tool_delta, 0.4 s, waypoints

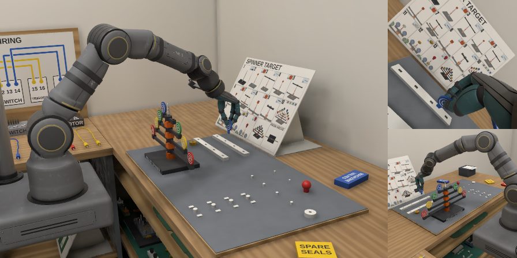R 100 378 1312, 1 100 0, 91 -1 40, 0, tips 13 33 104, 20 44 105, 5 45 105. Base. Camera 487, -1 29 96, 100 4 0

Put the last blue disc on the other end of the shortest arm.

R466357417502499501500t501513495i499493497m499495497
